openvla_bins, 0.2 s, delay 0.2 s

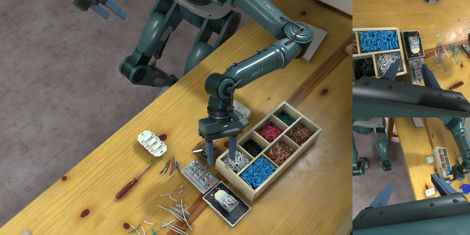R -182 -298 1172, 67 45 60, 57 20 -79, 100. L 124 112 1112, 6 92 39, -93 20 -31, 56. Camera 1835, 0 -57 -82

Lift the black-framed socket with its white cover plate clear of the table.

130 130 127 127 138 120 232 124 142 123 133 120 103 129
